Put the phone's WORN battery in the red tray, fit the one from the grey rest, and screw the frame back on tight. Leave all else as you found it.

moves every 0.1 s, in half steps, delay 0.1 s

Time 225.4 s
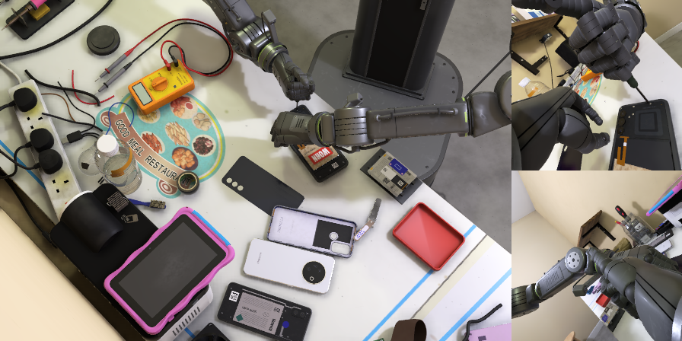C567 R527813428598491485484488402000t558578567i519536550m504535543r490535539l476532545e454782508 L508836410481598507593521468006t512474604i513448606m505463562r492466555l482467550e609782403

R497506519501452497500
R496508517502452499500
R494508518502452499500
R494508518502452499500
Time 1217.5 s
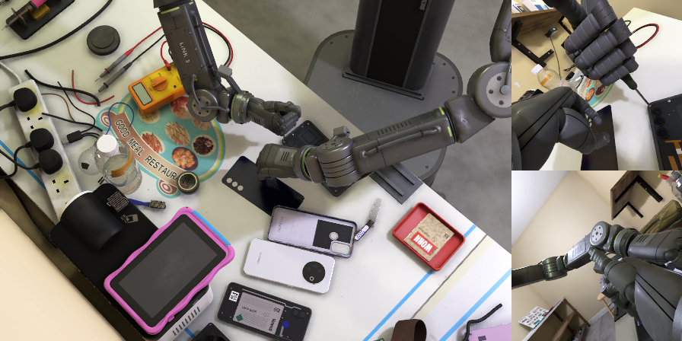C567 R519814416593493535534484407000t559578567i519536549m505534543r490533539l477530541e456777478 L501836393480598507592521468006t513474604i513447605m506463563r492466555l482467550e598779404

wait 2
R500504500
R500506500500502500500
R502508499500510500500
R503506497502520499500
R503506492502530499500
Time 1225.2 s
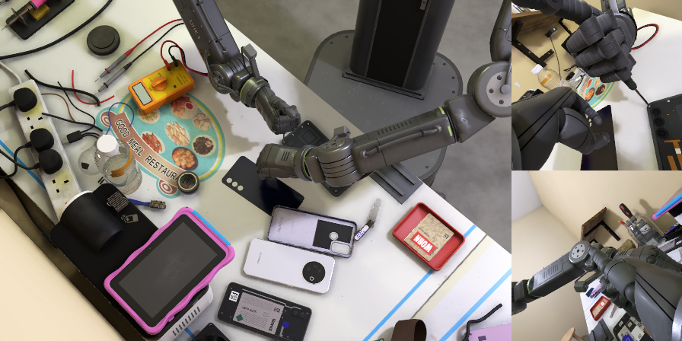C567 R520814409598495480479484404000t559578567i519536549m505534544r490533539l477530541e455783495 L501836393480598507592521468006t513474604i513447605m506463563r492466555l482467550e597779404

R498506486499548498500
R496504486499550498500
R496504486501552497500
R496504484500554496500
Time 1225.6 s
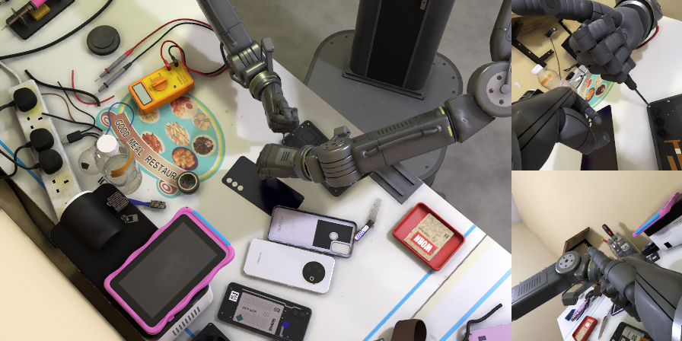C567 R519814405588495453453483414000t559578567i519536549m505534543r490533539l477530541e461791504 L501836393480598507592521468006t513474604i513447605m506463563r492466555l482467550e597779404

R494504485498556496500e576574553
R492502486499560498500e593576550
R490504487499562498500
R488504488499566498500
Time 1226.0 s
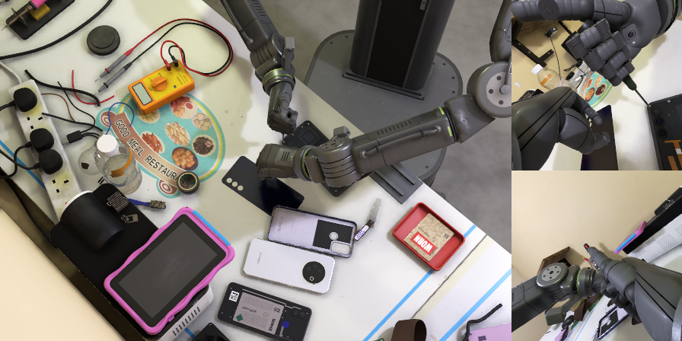C567 R517814402568494426427483434000t559578567i519536549m505534543r490533539l477530541e475803513 L501836393480598507592521468006t513474604i513447605m506463563r492466555l482467550e598779404

R486504486499566498500
R485504489501566497500
R483504490501566497500
R482504493501566497500
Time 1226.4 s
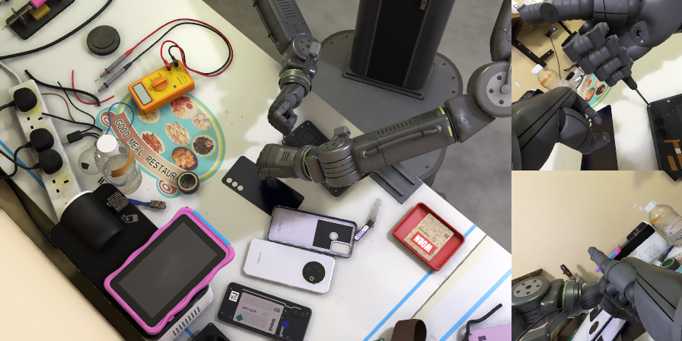C567 R513814399535494407407483466000t559578567i519536549m505534543r490533539l477530541e495813516 L501836393480598507592521468006t513474604i513447605m506463563r492466555l482467550e597779404

R482504493499566498500e604532469
R482504494499566498500e585524454
R481504497499566498500e574516445
R482504499499562498500e570512445
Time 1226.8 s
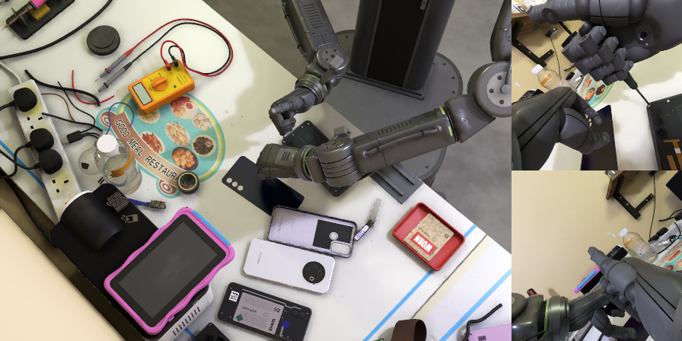C567 R508814397498494400401483503000t559578567i519536549m505534543r490533539l477530541e510818510 L501836393480598507592521468006t513474604i513447605m506463563r492466555l482467550e597779404

R483504501497556499500e579508450
R486504502497548499500e573504456
R489502505497538499500
R493498503497524499500
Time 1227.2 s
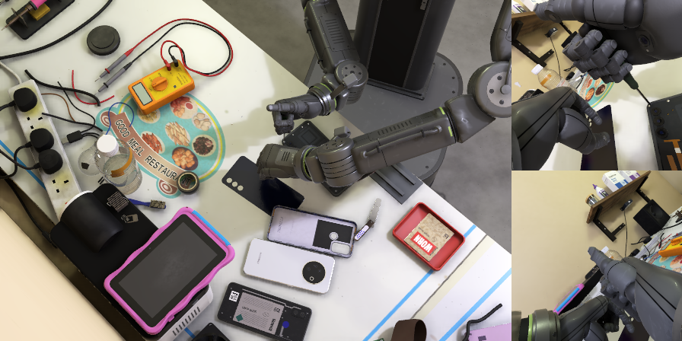C567 R505814397469495405407483532000t559578567i519536549m505534543r490533539l477530541e522819502 L501836393480598507592521468006t513474604i513447605m506463563r492466555l482467550e597779404

R496494502
R497490499
R500488500498502501500
R501490502
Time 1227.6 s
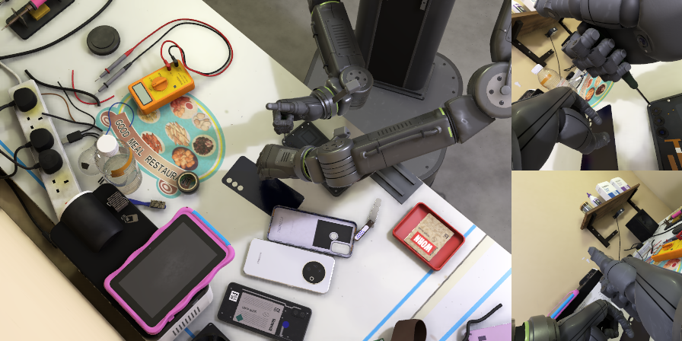C567 R504813397464494407408484536000t559578567i519536549m505534543r490533539l477530541e524819501 L501836393480598507592521468006t513474604i513447605m506463563r492466555l482467550e598779404

hold
hold
hold
R513496501500458500500e440500538
R529494501500416500500e373492570
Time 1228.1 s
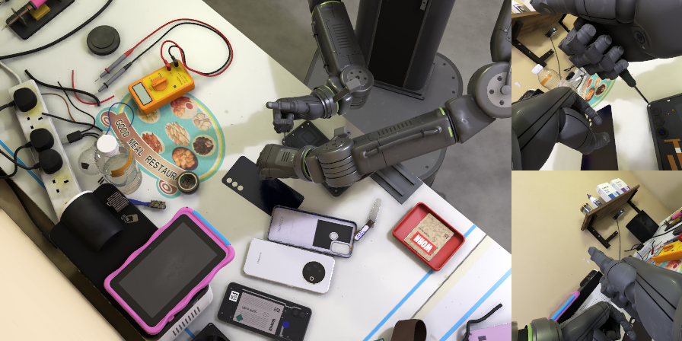C567 R504813397465494407408484536000t559578567i519536549m505534543r490533539l477530541e522819502 L501836393480598507592521468006t513474604i513447605m506463563r492466555l482467550e598779404

R539496510500384500500e321472584
R544498516498372501500
R542498523498368501500
R540500529500368500500
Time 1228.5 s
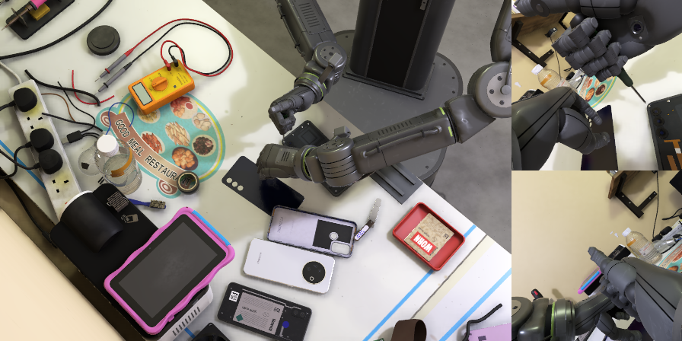C567 R512812398528492404405483473000t559578567i519536549m505534543r490533539l477530541e490812514 L501836393480598507592521468006t513474604i513447605m506463563r492466555l482467550e598779404

R534502535503368501500
R523506540503370503500
R508506544504370505500
R497508549504370505500
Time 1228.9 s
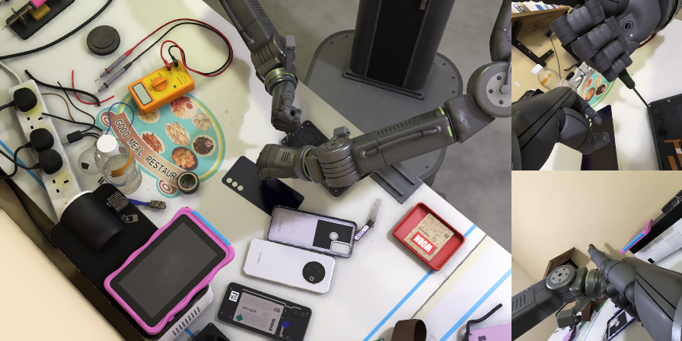C567 R521811404587490451450482415000t559578567i519536549m505534543r490533539l477530541e460790501 L501836393480598507592521468006t513474604i513447605m506463563r492466555l482467550e598779404

R489508552505368507500
R486510549505372507500
R489508535505406507500
R493508520
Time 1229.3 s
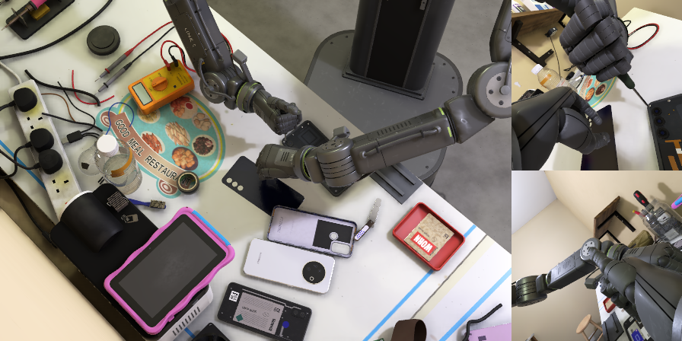C567 R519812414597492521519482404000t559578567i519536549m505534543r490533539l477530541e455777481 L501836393480598507592521468006t513474604i513447605m506463563r492466555l482467550e598779404

R499504509502480504500
R502504504
hold
R503504501
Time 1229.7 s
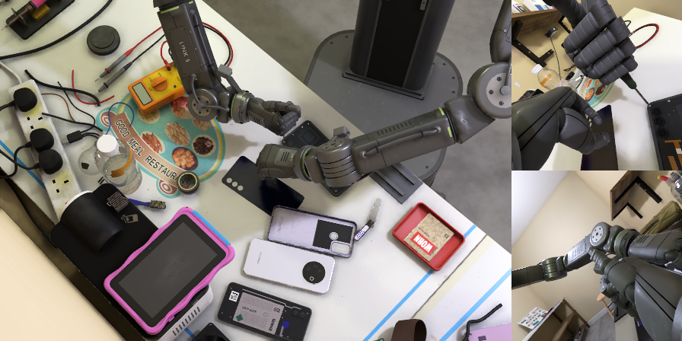C567 R519814416593493535533483407000t559578567i519536549m505534543r490533539l477530541e456777478 L501836393480598507592521468006t513474604i513447605m506463563r492466555l482467550e598779404

hold
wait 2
R500504500
R500506500
R501508497502510499500
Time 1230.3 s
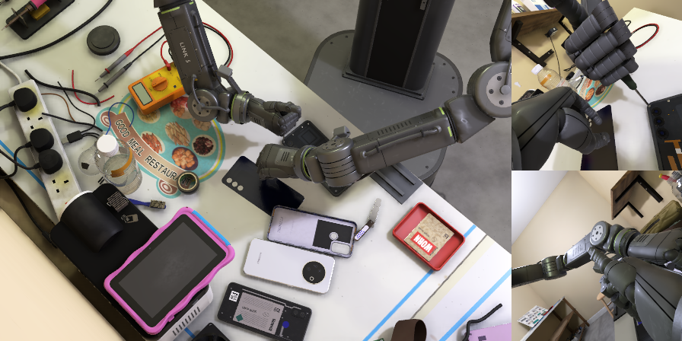C567 R519814416593494535534483407000t559578567i519536549m505534544r490533539l477530541e456777478 L501836393480598507592521468006t513474604i513447605m506463563r492466555l482467550e598779404

R502506495502520499500
R503506492502530499500
R504506490501538497500
R505506487501544497500
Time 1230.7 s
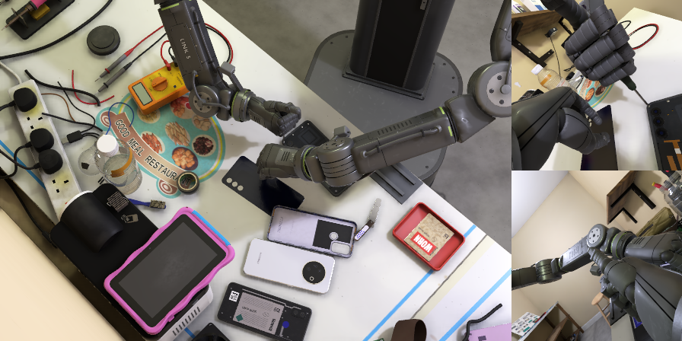C567 R519814415597495524523483404000t559578567i519536549m505534544r490533539l477530541e455778483 L501836393480598507592521468006t513474604i513447605m506463563r492466555l482467550e598779404

R505506487501546497500
R505506485501548497500
R503506486501548497500
R503506486501548497500
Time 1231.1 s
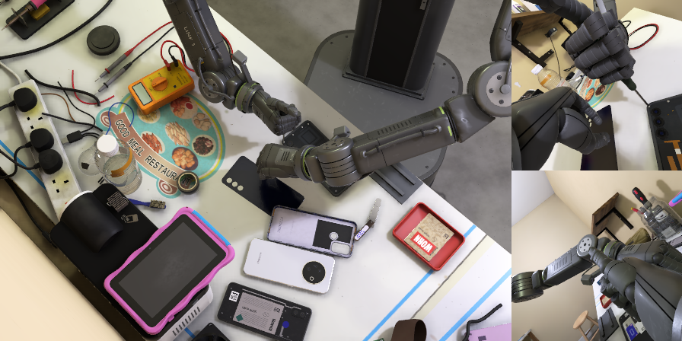C567 R520814411600495497496483402000t559578567i519536549m505534544r490533539l477530541e454781491 L501836393480598507592521468006t513474604i513447605m506463563r492466555l482467550e597779404

R501506487501548497500e514532544
R498506486501548497500
R498506486501548497500
R498506486501550497500
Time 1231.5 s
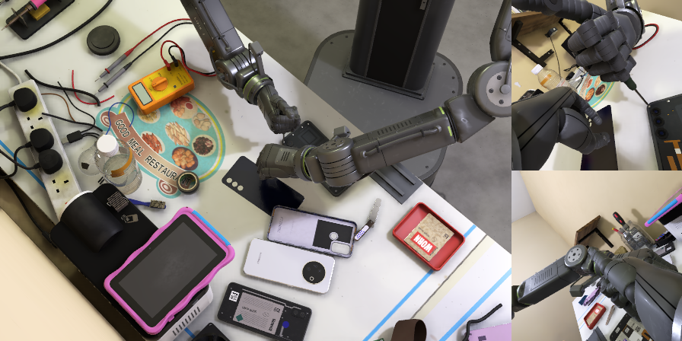C567 R520814408595495470469483406000t559578567i519536549m505534544r490533539l477530541e457786499 L501836393480598507592521468006t513474604i513447605m506463563r492466555l482467550e597779404

R496506486499552498500
R496504486498554496500
R494504485498556496500
R491504484498560496500
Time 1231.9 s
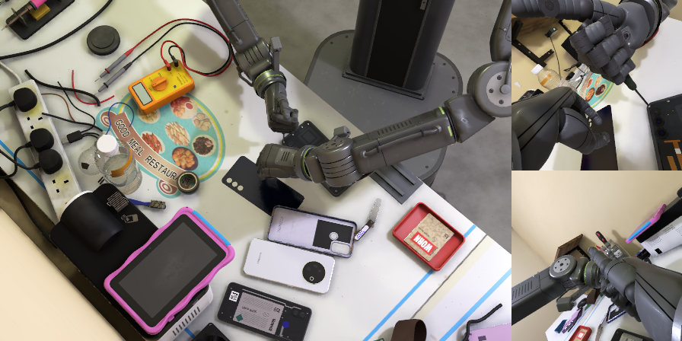C567 R519814404582494443443483420000t559578567i519536549m505534543r490533539l477530541e467797509 L501836393480598507592521468006t513474604i513447605m506463563r492466555l482467550e597779404

R489506485501562497500
R486506486501566497500e616572534
R484506487499566498500
R483506490499566498500
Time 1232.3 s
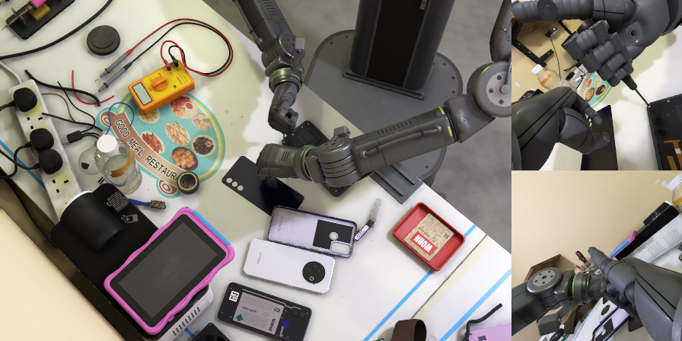C567 R516814400556494418418483445000t559578567i519536549m505534543r490533539l477530541e485809515 L501836393480598507592521468006t513474604i513447605m506463563r492466555l482467550e597779404

R483506490499566498500
R482506493499566498500
R481506495499566498500
R481506497499566498500e586522457
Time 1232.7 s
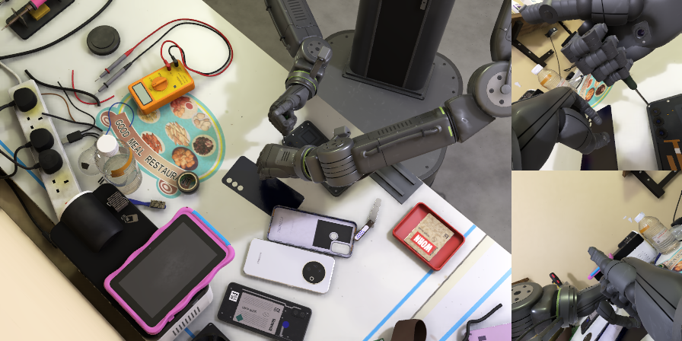C567 R511814398521494402404483480000t559578567i519536549m505534544r490533539l477530541e504816514 L501836393480598507592521468006t513474604i513447605m506463563r492466555l482467550e597779404

R480506498499566498500e573516446
R480506500499562498500
R483506501497556499500e579508450
R486504504497548499500e573504456
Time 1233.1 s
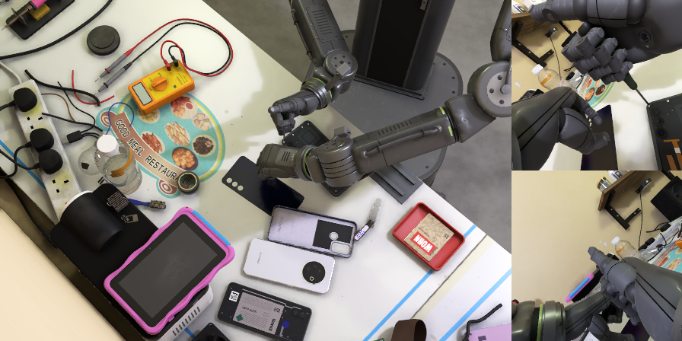C567 R507814397484495401403483516000t559578567i519536549m505534544r490533539l477530541e517819505 L501836393480598507592521468006t513474604i513447605m506463563r492466555l482467550e597779404

R489504505497538499500
R493500503497524499500
R494496502
R498492501497506499500
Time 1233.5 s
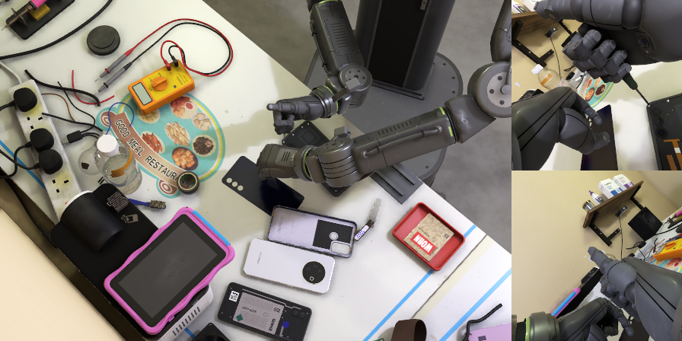C567 R504814397465495406408483535000t559578567i519536549m505534544r490533539l477530541e524819501 L501836393480598507592521468006t513474604i513447605m506463563r492466555l482467550e597779404

R499490503
R501490502
hold
hold
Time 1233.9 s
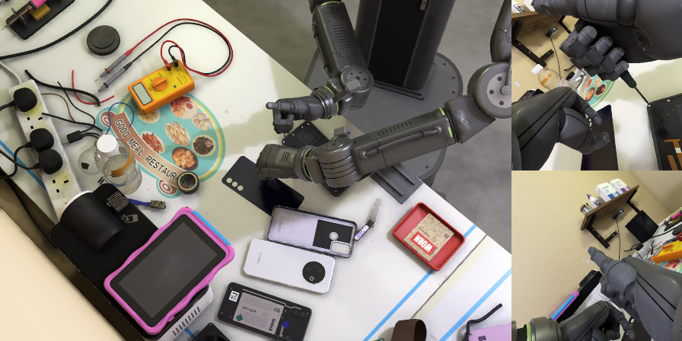C567 R504813397463494407409484537000t559578567i519536549m505534543r490533539l477530541e524819501 L501836393480598507592521468006t513474604i513447605m506463563r492466555l482467550e598779404

hold
hold
R511498500500464500500
R524496501500430500500e397496560
R533496506500404500500e353484575
